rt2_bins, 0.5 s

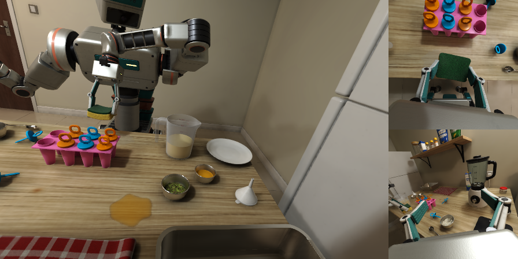R 488 -494 288, 84 54 -7, 54 -84 3, 144. L 491 18 119, 40 -6 -91, -15 -99 0, 79. Camera 1195 282 404, -89 15 -43, 9 98 15

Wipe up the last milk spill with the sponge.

0 128 128 128 128 128 128 0 202 147 171 128 128 119 119
